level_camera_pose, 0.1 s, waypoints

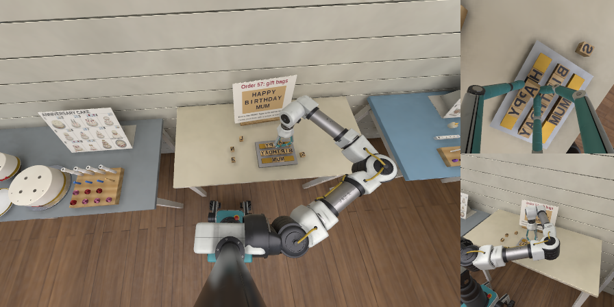R 293 862 389, 13 99 -4, 10 -5 -99, 24, tips 0 -34 200, 9 5 200, -9 5 200. Base. Camera 923, 0 93 36, 100 0 0
R573716347513599496510495401024t500500500i500500500m500500500 B500500500

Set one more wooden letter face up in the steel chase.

R573717347513599496509495401009t500506499i498496499m502496499
